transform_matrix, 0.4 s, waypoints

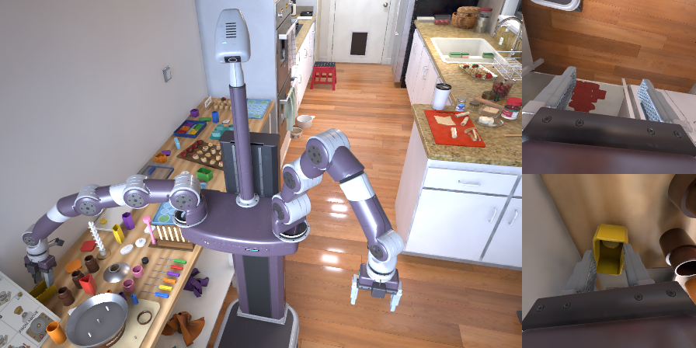R 295 -746 68, 18 -14 -97, 0 99 -14, 43. L 296 456 293, 0 0 -100, 0 100 0, 94. Base. Camera 927 330 1154, -79 -22 -58, -23 97 -5
right matrix: -0.983 0.003 0.183 0.295 -0.024 0.990 -0.142 -0.746 -0.182 -0.144 -0.973 0.068; gripper: 0.043
left matrix: -1.000 0.000 -0.002 0.296 0.000 1.000 0.000 0.456 0.002 0.000 -1.000 0.293; gripper: 0.094
base: 0.000 0.000 0.000

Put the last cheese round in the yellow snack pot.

right matrix: -0.940 0.301 0.162 0.224 0.274 0.947 -0.170 -0.736 -0.205 -0.115 -0.972 0.137
left matrix: -1.000 0.000 -0.001 0.296 0.000 1.000 0.000 0.456 0.001 0.000 -1.000 0.293
